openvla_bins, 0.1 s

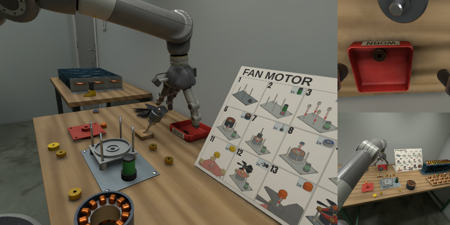R 46 0 697, 7 89 46, -52 -36 78, 138, tips 0 -82 176, 30 119 162, 0 79 178, -30 122 160. Camera 1111, 5 -94 -33

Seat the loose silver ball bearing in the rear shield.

115 122 139 128 128 128 203 128 130 129 128 128 128 128 125 129 128 128 128
